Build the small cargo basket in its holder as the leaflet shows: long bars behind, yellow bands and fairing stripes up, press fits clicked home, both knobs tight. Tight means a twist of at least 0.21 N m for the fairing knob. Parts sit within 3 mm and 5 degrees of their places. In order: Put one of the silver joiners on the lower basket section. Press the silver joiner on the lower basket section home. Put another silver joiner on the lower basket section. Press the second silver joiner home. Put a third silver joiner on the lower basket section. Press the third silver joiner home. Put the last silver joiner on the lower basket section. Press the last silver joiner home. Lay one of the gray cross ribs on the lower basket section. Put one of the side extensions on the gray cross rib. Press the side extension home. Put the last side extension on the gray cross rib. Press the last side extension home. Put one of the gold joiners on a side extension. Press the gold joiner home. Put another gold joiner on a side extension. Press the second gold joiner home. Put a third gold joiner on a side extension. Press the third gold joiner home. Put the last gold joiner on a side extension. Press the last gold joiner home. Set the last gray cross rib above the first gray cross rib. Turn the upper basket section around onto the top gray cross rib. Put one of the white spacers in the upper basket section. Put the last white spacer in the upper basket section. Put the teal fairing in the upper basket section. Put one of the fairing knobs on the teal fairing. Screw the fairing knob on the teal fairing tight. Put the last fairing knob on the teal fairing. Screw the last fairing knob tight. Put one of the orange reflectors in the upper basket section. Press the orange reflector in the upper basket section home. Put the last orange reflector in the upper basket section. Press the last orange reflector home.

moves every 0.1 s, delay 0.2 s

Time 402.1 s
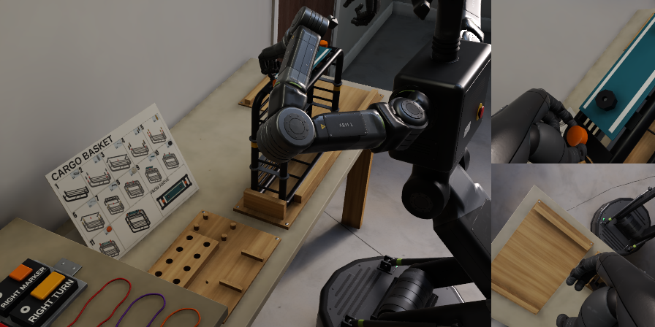C537 R592699717430561537554579471041t515519624i524575625m506575625r490540566l479539560e680675712 L527696595500600500567500425013t515472624i515433625m507455563r490458556l478459551e525677505

L501510499
hold
hold
hold
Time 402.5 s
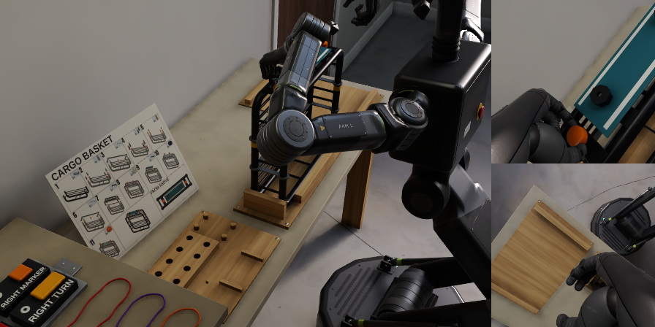C537 R592699717430561537554579471041t515519624i524575625m506575625r490540566l479539560e680675712 L527699595499600500567500425012t515472624i515433625m507455563r490458556l478459551e525678505

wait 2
Lt500495499i501506499
Lt499500500i500501500
Lt500501500i500499500
L500500500t500502500i500499500
Lt500502500i500498500
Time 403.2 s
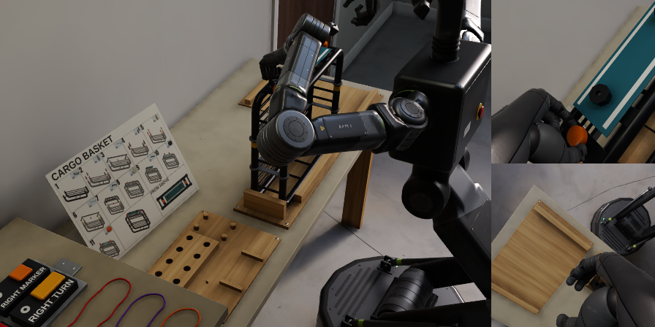C537 R592699717430561537554579471041t515519624i524575625m506575625r490540566l479539560e680675712 L527699595499600500567500425014t515472624i515432626m507455563r490458556l478459551e525678505

Lt500503500i500498500
Lt500507500i500494500m500501504r500500503l500500502
Li500496500m500502507r500501504l500501503
Lm500502507r500503504l501502506
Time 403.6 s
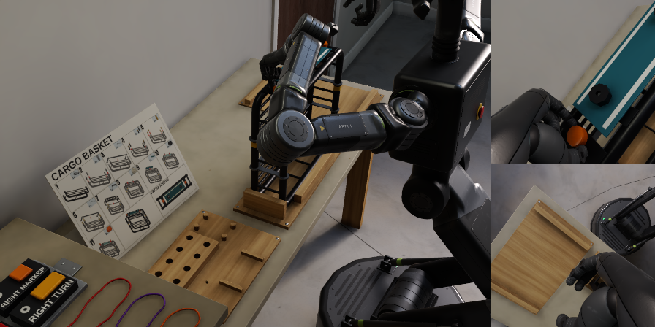C537 R592699717430561537554579471041t515519624i524575625m506575625r490540566l479539560e680675712 L527700595499600499567500425017t515475624i515430626m507455563r490458556l478459551e525678505

Lm500500506r500501505
Lm500499504r500501505l500500503
Lm500499503r500500504l500500502
L500495499l500500502
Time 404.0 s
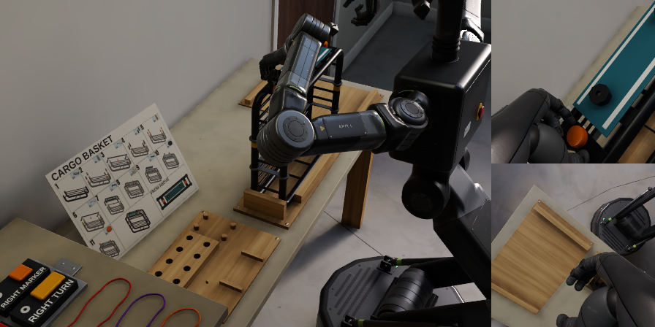C537 R592699717430561537554579471041t515519624i524575625m506575625r490540566l479539560e680675712 L527700595499600499567500425024t515481624i515426626m507457572r490460562l479461557e525678505

L500487499501500499500r500500502
L496484503r500500501
L489487510
L487495514
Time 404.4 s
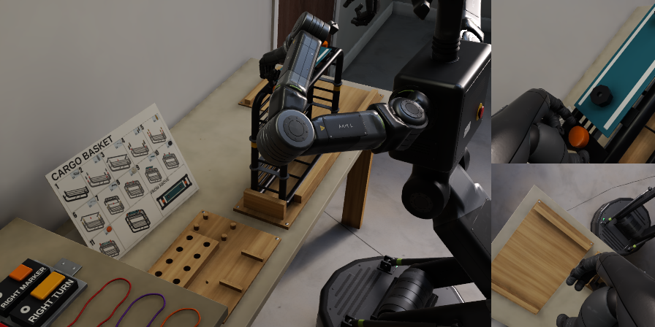C537 R592699717430561537554579471041t515519624i524575625m506575625r490540566l479539560e680675712 L527697595500600500567500426025t515481624i515426626m507456574r490460566l478460559e525677505

L489505511
L493512506
L497515501
L499516499
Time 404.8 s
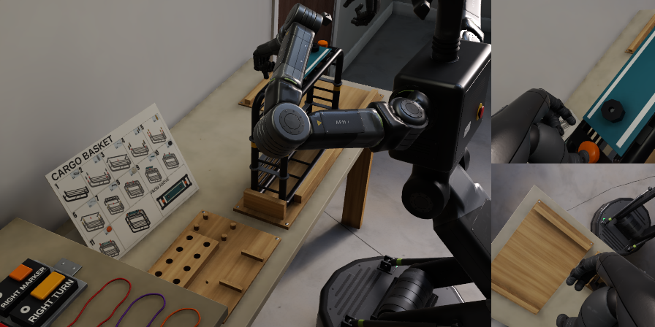C537 R592699717430561537554579471041t515519624i524575625m506575625r490540566l479539560e680675712 L523696600500600500567500425026t515482624i515426626m507456574r490460566l478460559e523677509

Lt500497500
L498509499t501497501
L497497500
L497491500t502498501e502493500
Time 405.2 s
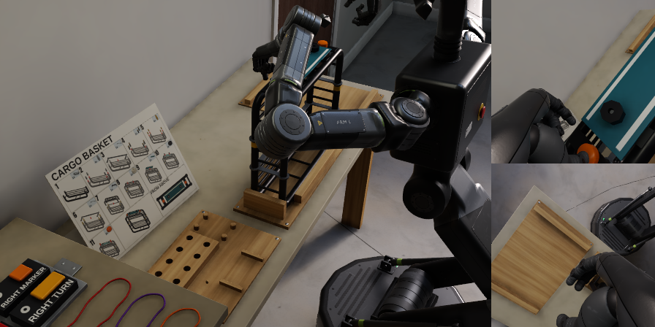C537 R593699717430561537554579471041t515519624i524575625m506575625r490540566l479539560e680675712 L523696600500600500567500426025t514482624i515426626m507456574r490460566l478460559e523677510

L499491499
Lt501500500
Lt500501500
hold
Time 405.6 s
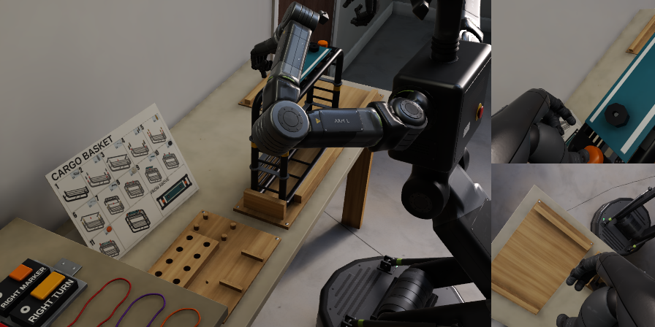C537 R592699717430561537554579471041t515519624i524575625m506575625r490540566l479539560e680675712 L522694600500600500567500426024t515480625i515426626m507456574r490460566l478460559e523675510

Rt500497500i500503500m501503500 L500498500t499502500i500499500
Rt500491500i500509500m501509500 L499489499t499507500i500493500
Rt500486500i500514500m500514500 L500480495t500513500i501488500
Rt500483500i500517500m500516500 L500474481t500517500i500484500
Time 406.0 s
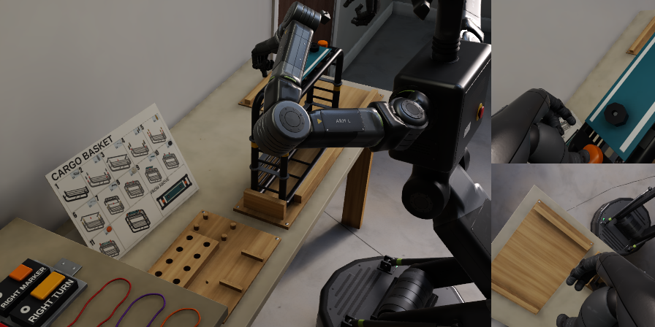C537 R592699717430561537554579471045t515517624i524576625m506577625r490540566l479539560e680675712 L522694600500600500567500425025t515481625i515425626m507456574r490460566l478460559e523675510

Rt500482500i500517500m500517500 L501474464t500518500i500483500
Rt500483499i500514500m500517500 L501478449t500518499i500484499
L501484443t500514498i500487498
Rt500495499i500505499 L501488442
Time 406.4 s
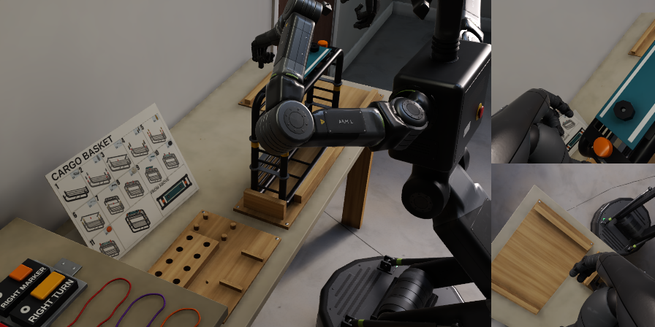C537 R592699717430561537554579471087t515496625i524598626m507597625r490540566l479539560e680675712 L522684591500600500567501426056t515501625i515404626m507456574r490460566l478460559e527675502

Ri500503499 L501489446
L501491457
L500493469
L500497484
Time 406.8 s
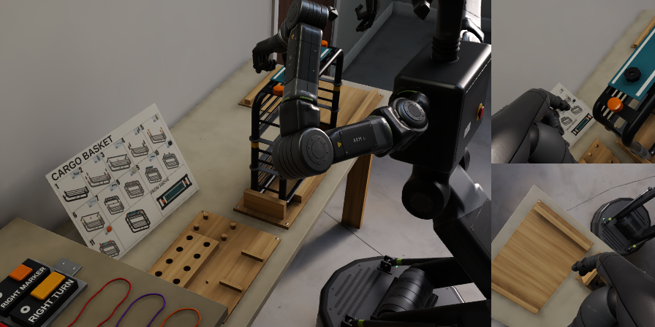C537 R592698717430561537554579471096t515488623i524605624m506606625r490540566l479539560e680675712 L522679569499600501567501426071t515512623i515396624m507456574r490460566l478460559e536681488

hold
L500499500
hold
hold
